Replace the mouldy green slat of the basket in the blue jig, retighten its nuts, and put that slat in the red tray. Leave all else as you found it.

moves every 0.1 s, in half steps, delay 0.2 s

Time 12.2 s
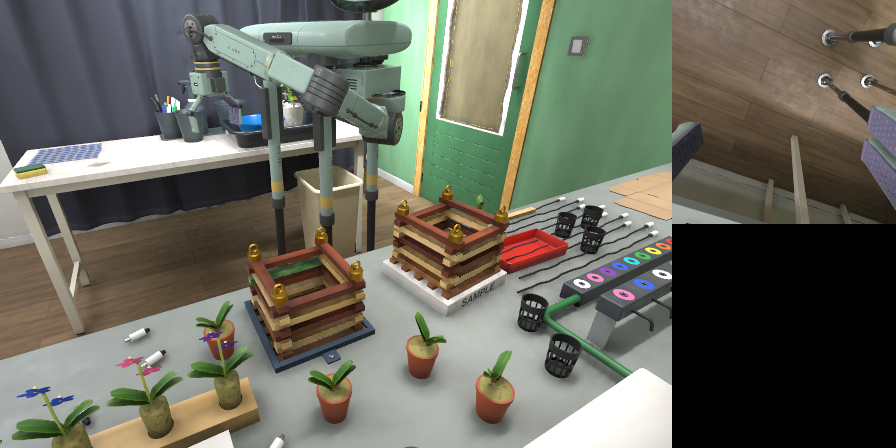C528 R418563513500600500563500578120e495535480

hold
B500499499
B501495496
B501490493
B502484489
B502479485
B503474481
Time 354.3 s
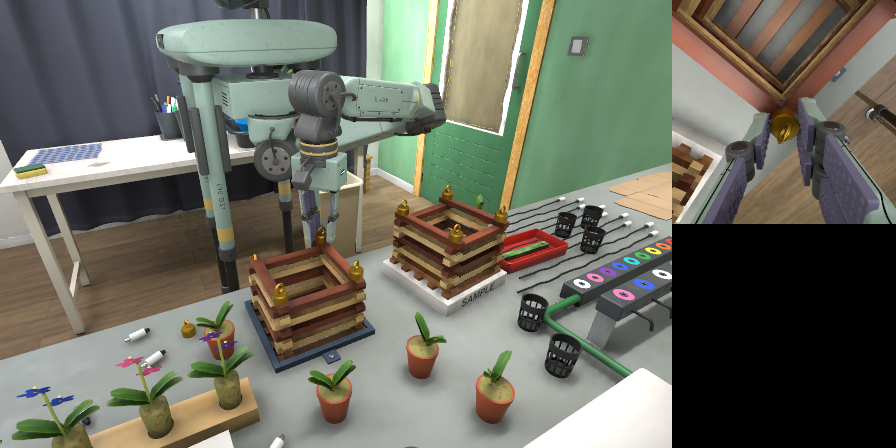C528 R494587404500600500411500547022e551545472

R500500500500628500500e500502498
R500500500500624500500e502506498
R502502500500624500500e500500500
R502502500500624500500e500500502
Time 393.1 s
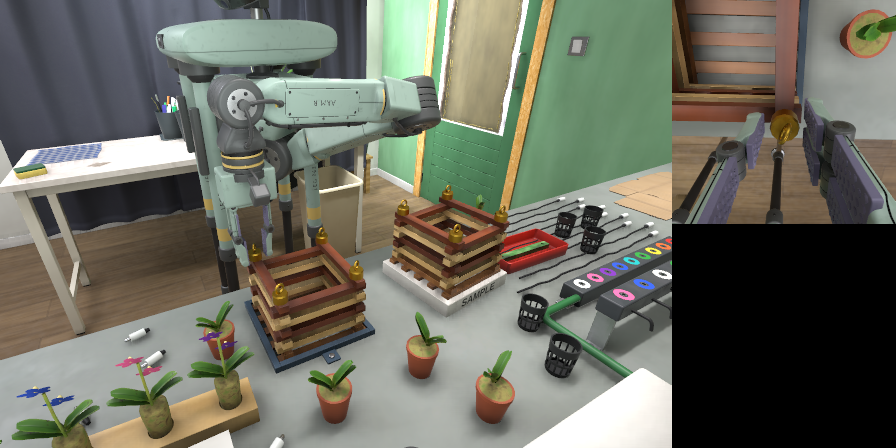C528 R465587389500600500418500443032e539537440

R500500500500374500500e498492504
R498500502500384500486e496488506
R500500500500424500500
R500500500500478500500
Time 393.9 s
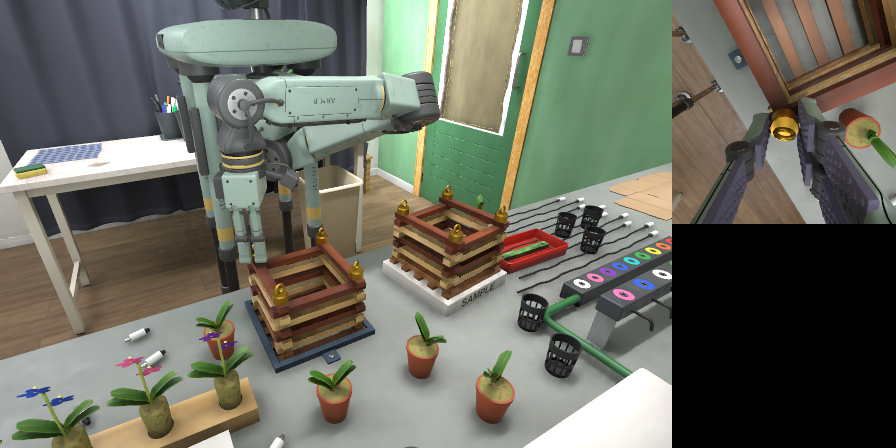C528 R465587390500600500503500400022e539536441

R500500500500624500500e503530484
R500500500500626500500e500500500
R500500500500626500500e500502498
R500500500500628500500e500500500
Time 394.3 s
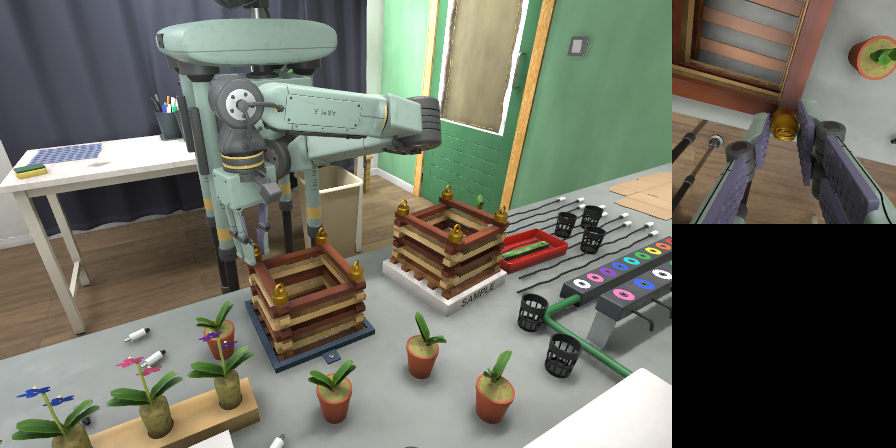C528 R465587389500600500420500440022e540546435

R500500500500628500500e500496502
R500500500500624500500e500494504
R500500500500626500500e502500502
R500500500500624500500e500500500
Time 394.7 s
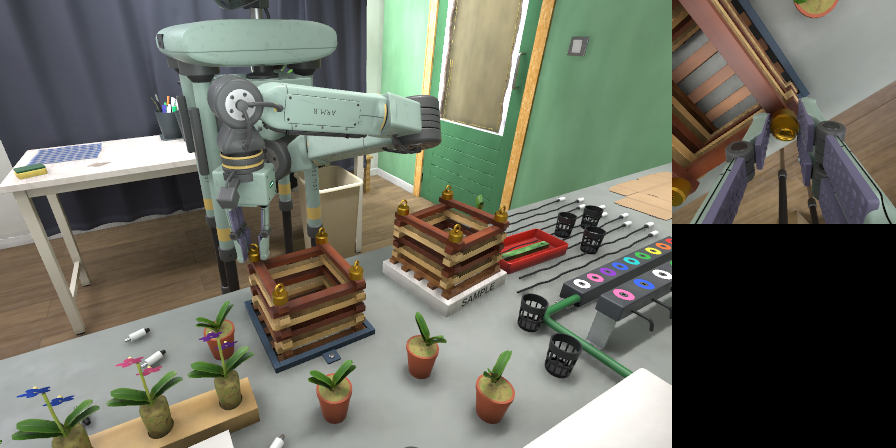C528 R465587389500600500403500525022e540545436

R500500500500624500500e502504500
R500500500500624500500e502500502
R500500500500628500500e500502498
R500500500500624500500e502502500
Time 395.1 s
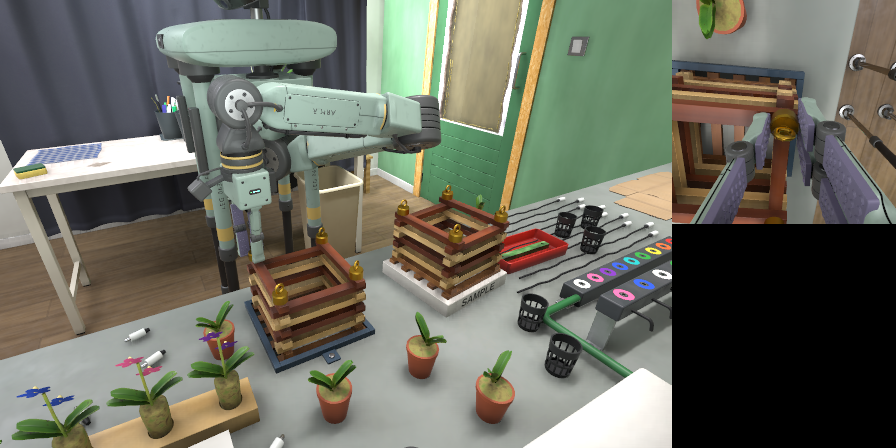C528 R465587389500600500458500591022e540545436

R500500500500624500500e500496502
R500500500500624500500e500500500
R500500500500626500500e502504500
R500500500500628500500e500498502
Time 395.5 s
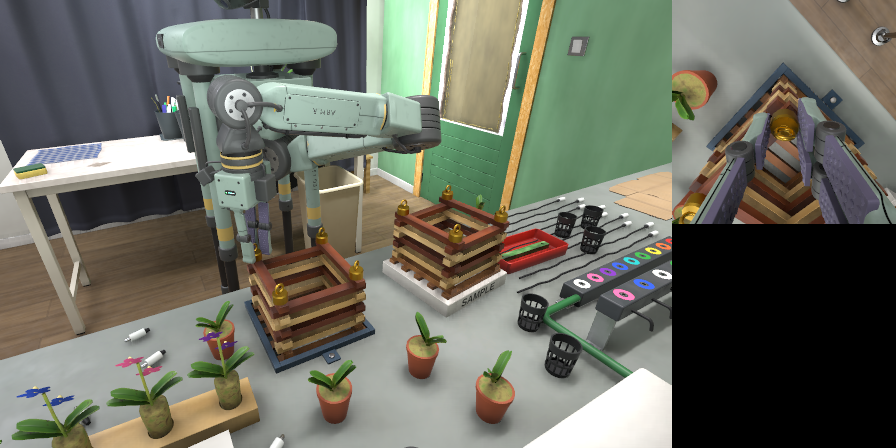C528 R465587389500600500533500594022e540545435

R500500500500626500500e502504500
R500500500500626500500e502502500
R500500500500626500500e502496504
R500500500500624500500e502506498
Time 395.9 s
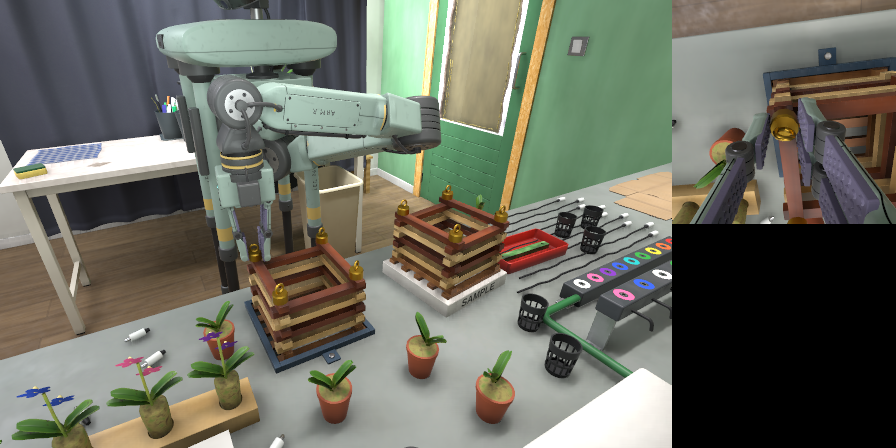C528 R465587390500600500597500524022e540545435

R500500500500626500500
R500500500500620500510e500546476
R500500500500578500500
hold
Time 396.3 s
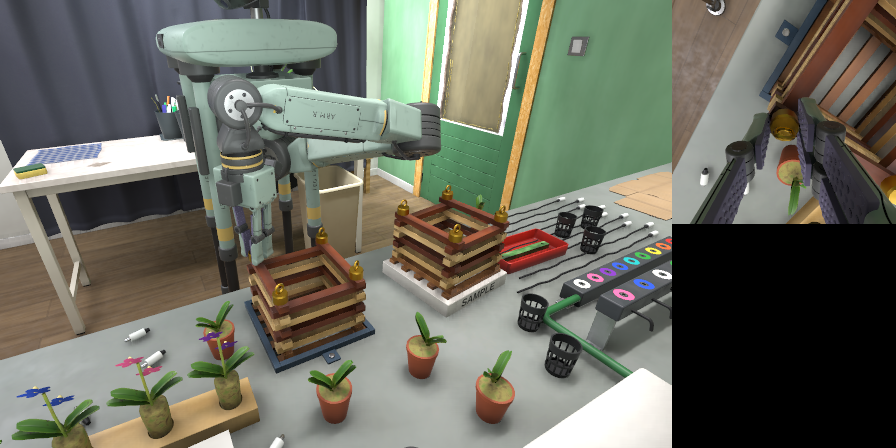C528 R465587390500600500580500441022e540548434

hold
R500500500500500500500
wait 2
R500500500500452500500
R500500498500406500500
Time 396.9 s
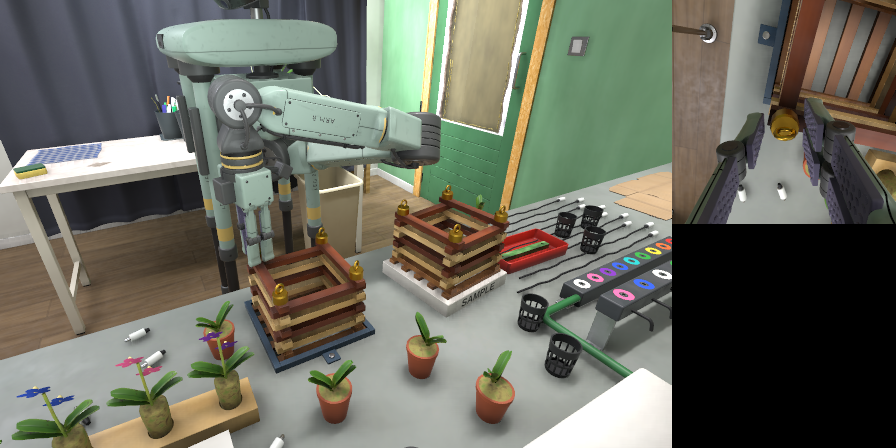C528 R465587390500600500564500423032e540552432

R500500500500384500500
R500500500500380502500
R500500500500380502500e495440535
R502500500500380500500e494456525
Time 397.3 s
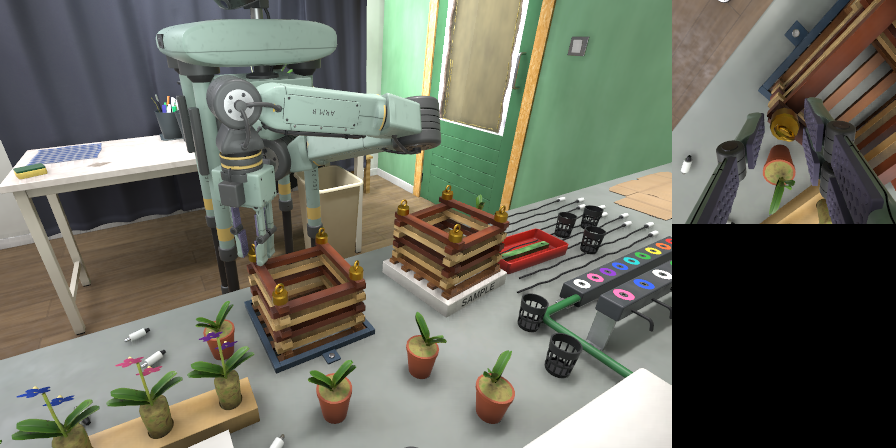C528 R465587389500600500597500475032e540545435

R500500500500380500500e495476512
R500500498500382500500e500500500
R500500498500380500500e502508496
R500500500500380500500e500498502
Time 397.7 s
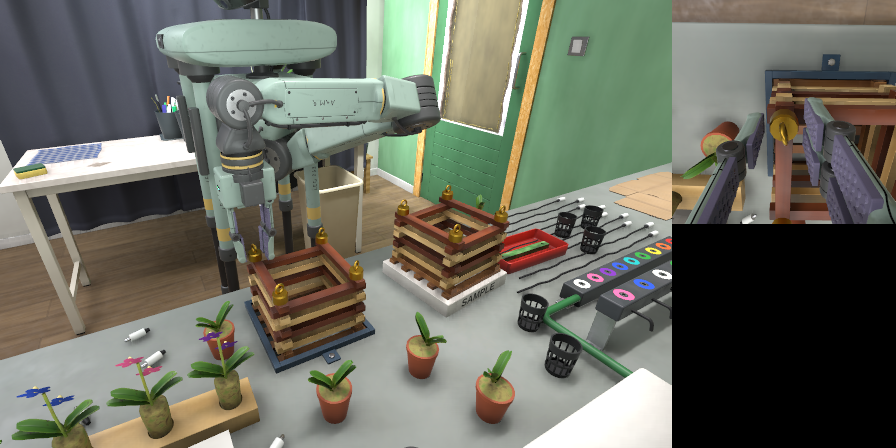C528 R465587389500600500588500547032e539537440

R500500500500380500500e500498502
R502500500500380500500e502504500
R500500500500380500500e500498502
R500500500500380500500e500496502
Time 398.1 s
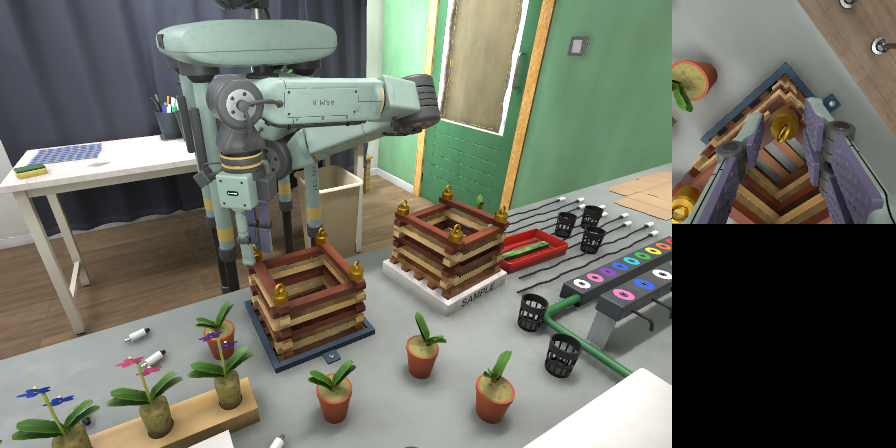C528 R465587389500600500513500599032e539537440

R500500500500382500500e502500500
R500500500500378500500e502502500
R500500500500380500500e502506498
R500500502500380500500e500500502
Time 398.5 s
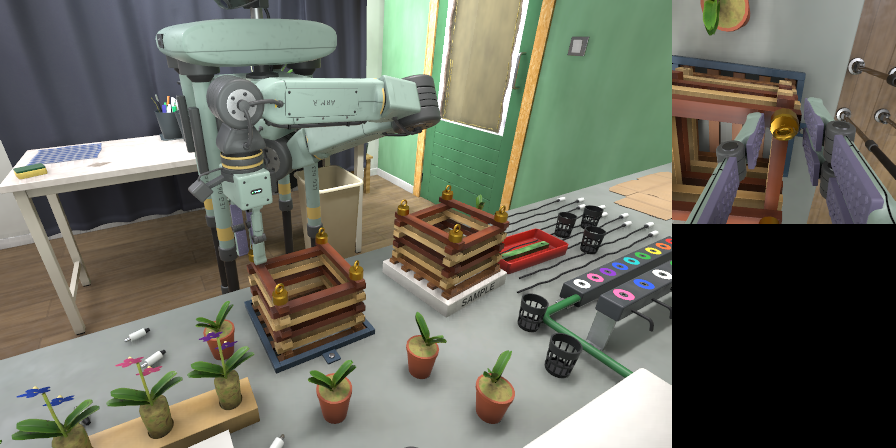C528 R465587389500600500435500576032e539537440

R500500500500382500500e500496504
R502500500500382500500e500502500
R500500500500382500500e502506498
R500500500500388500481e502504498
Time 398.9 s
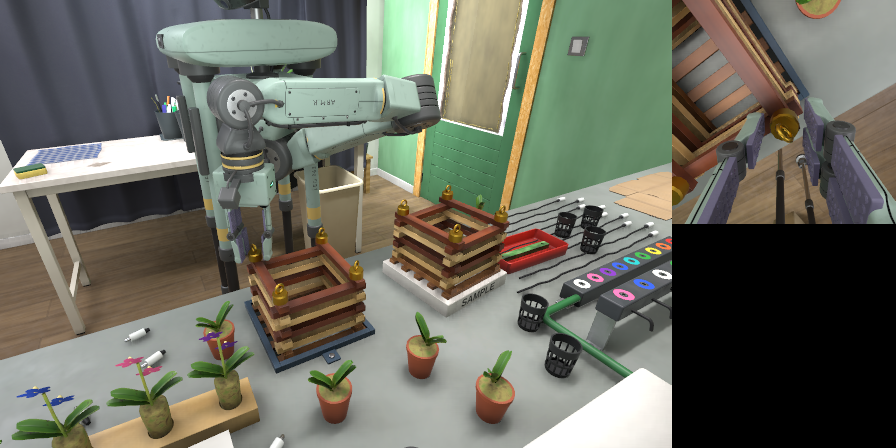C528 R465587389500600500400500501032e539537440

R500500500500426500500
hold
hold
hold
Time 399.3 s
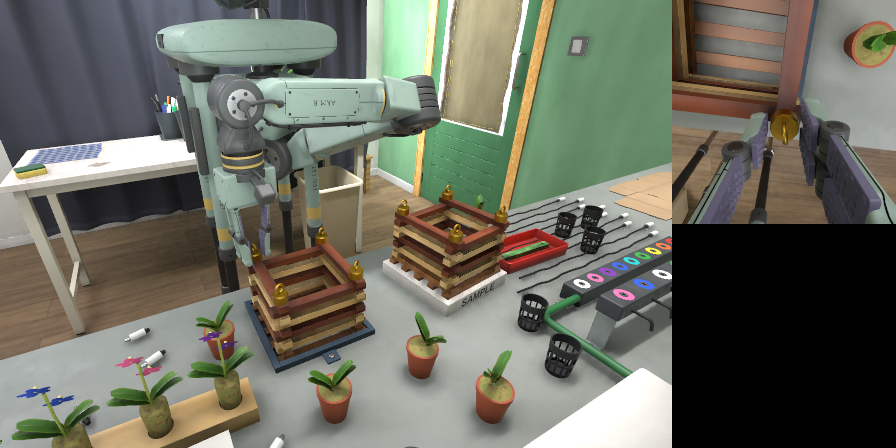C528 R465587389500600500419500441023e539537440

hold
hold
hold
R500500500500508500500
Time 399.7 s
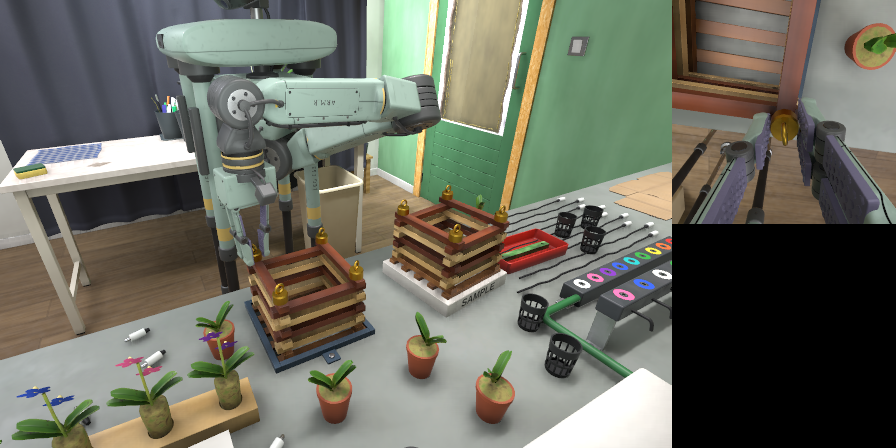C528 R465587389500600500419500442022e539537440

R500500500500546500500
R500500500500588500500
R500500500500610500500
R500500500500616500500e503534482
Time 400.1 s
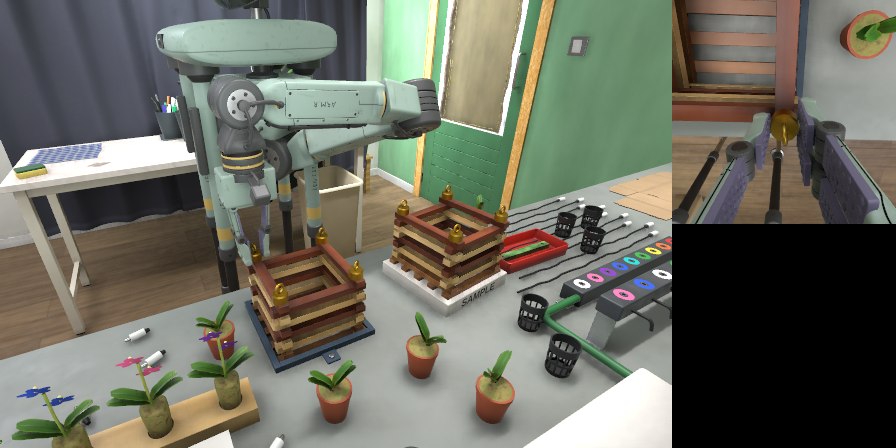C528 R465587389500600500408500460022e540538439

R500500500500616500500e501518490
R500500500500616500500e500504498
R500500500500616500500e500496502
R500500500500618500500e500500500
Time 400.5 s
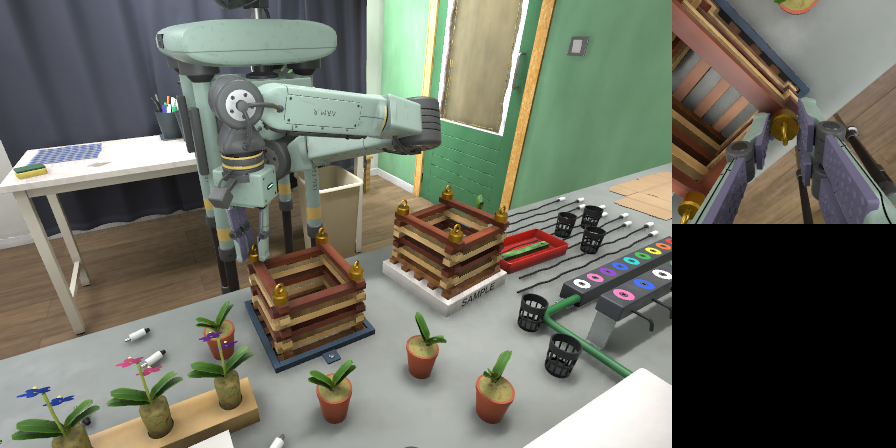C528 R465587389500600500408500539022e540546435

R500500500500620500500e500496502
R500500500500620500500e500502498
R500500500500618500500e500500500
R500500500500616500500e500498502
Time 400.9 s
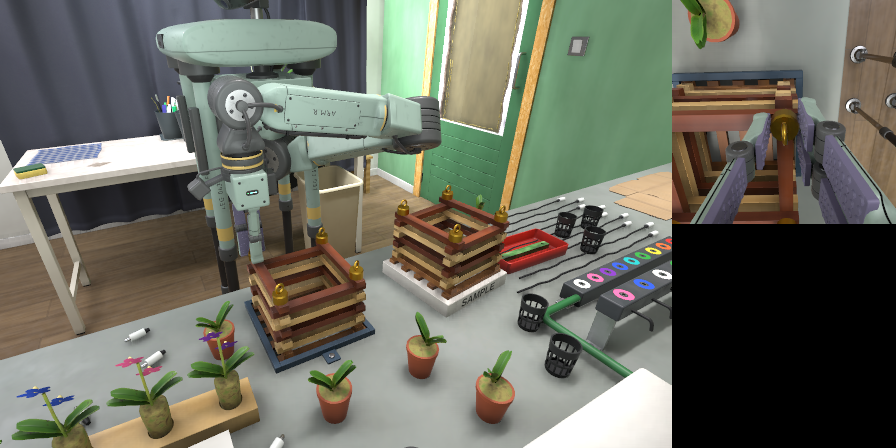C528 R465587389500600500467500594022e540546435

R500500500500618500500e500500500
R500500500500616500500e500498500
R500500500500616500500e502502500
R500500500500618500500e502500502
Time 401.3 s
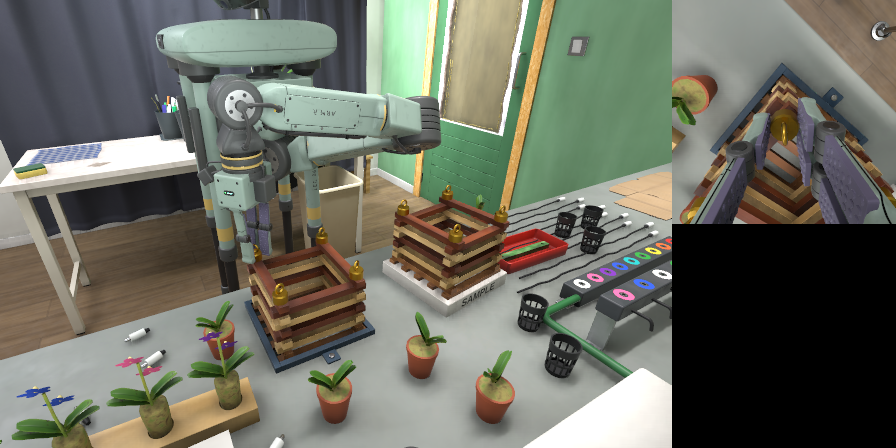C528 R465587389500600500547500589022e540546435

R500500500500620500500e500496502
R500500500500616500500e502504500
R500500500500620500500e502500502
R500500500500616500500e502510496
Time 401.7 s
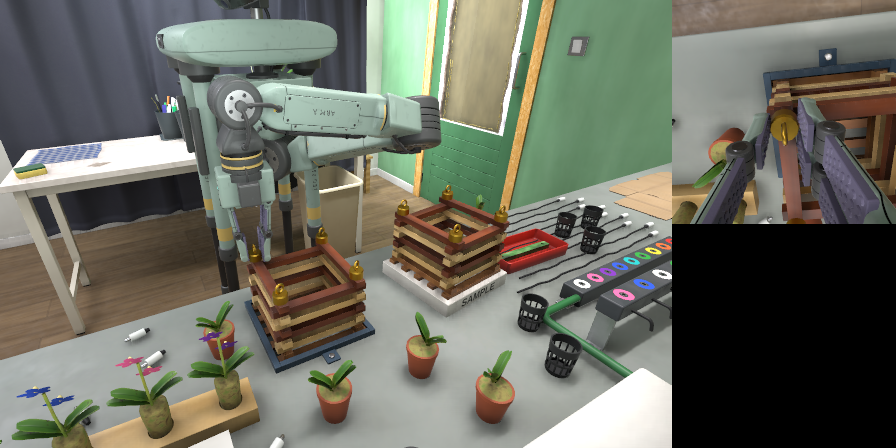C528 R465587389500600500597500526022e540545435

R500500500500592500500
R500500500500562500500
R500500498500534500500
hold
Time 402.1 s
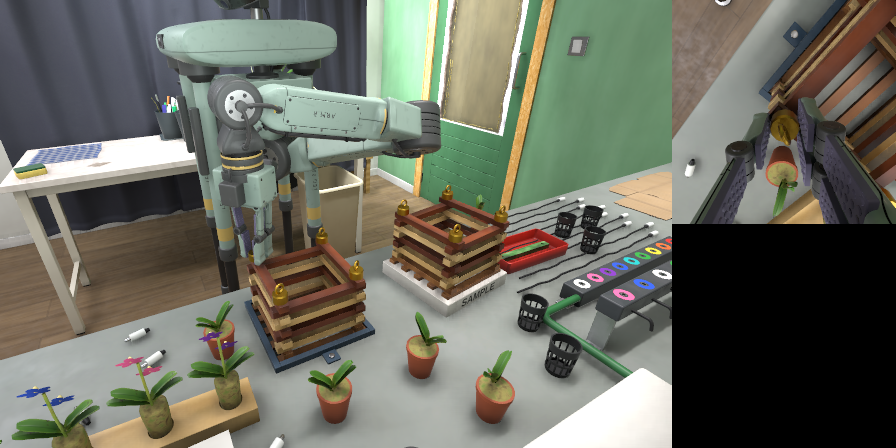C528 R465587390500600500591500458022e540547434

hold
hold
R500500500498500500514
hold
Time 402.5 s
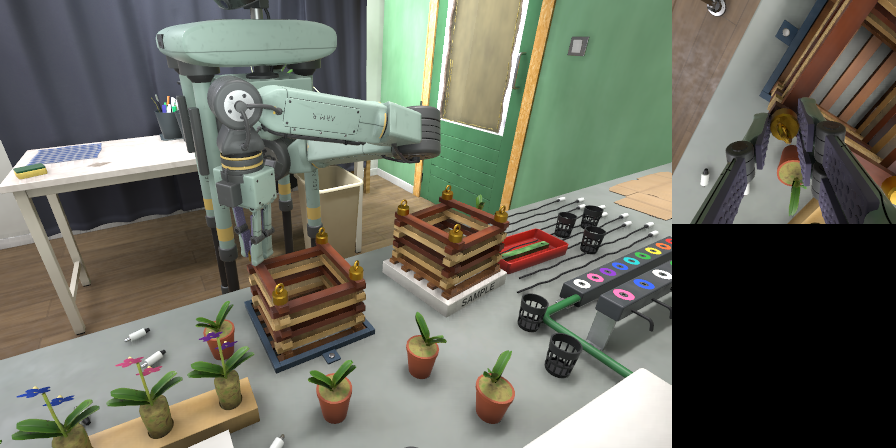C528 R465587389500600501586500450022e540550433

hold
hold
hold
hold
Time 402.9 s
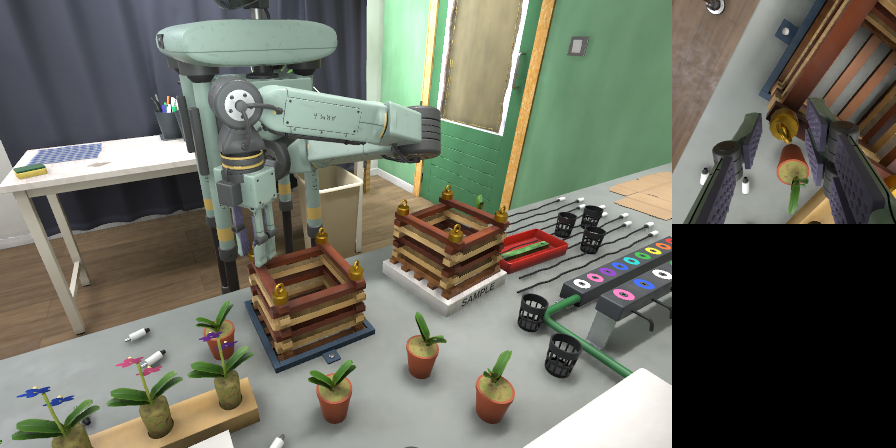C528 R465587389500600500586500450036e540550434

R500486500502500500540
R500462500502500500540
R500436500500500500540
R500422502500500500540
R498416504500500500540e484454503
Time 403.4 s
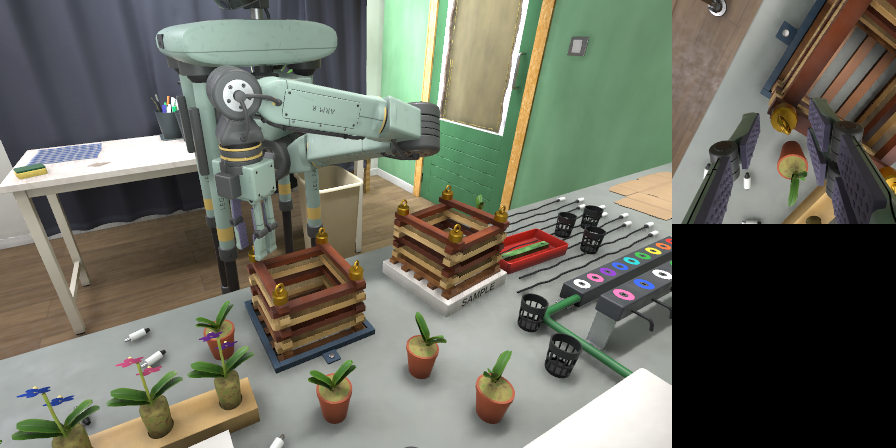C528 R465582389500600500586500450043e540548433

R494414506500500500540e482450503
R491416517500500500540e482452505
R486420527500500500540e483456507
R483440535500500500538e485464509
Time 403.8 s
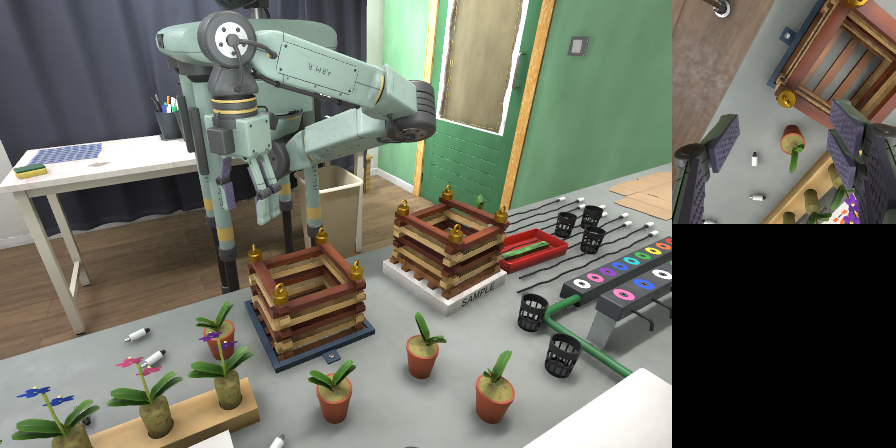C528 R464565391500600500586500450077e537539434

R481464536
R486486527
R495496514
hold
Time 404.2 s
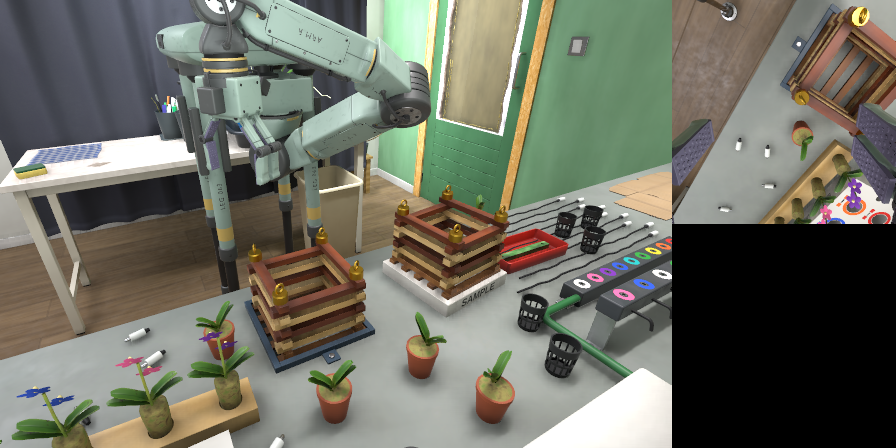C528 R461554397500600500586500450112e534532435

hold
hold
hold
hold
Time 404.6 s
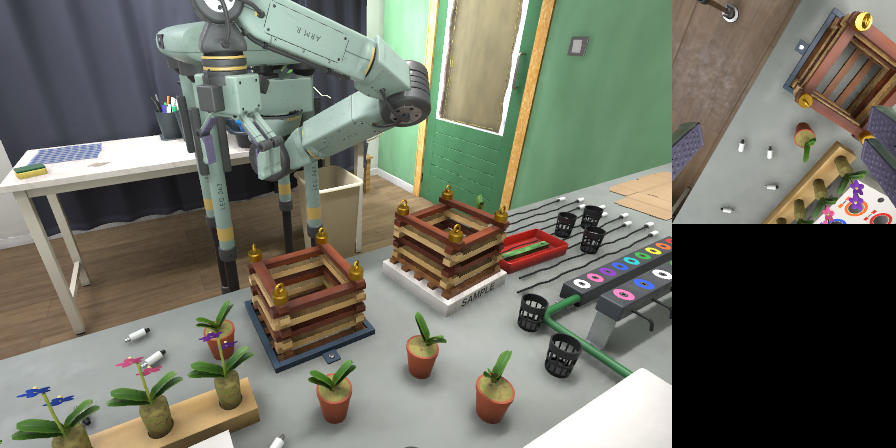C528 R461554398500600500586500450120e534531436

hold
hold
hold
hold
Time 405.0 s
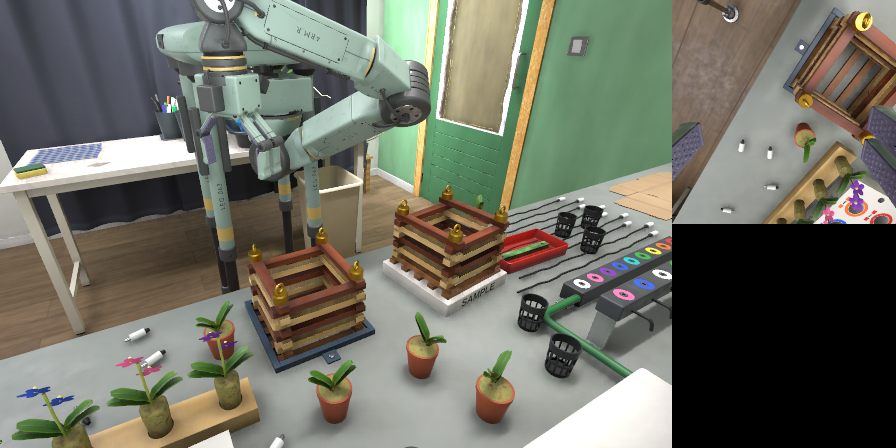C528 R461554398500600500586500450120e534531436

hold
hold
hold
hold
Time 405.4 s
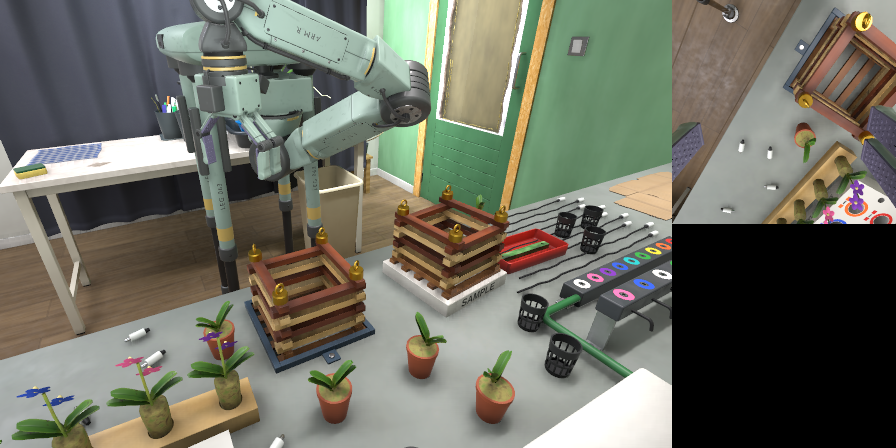C528 R461554398500600500586500450120e534531436

done
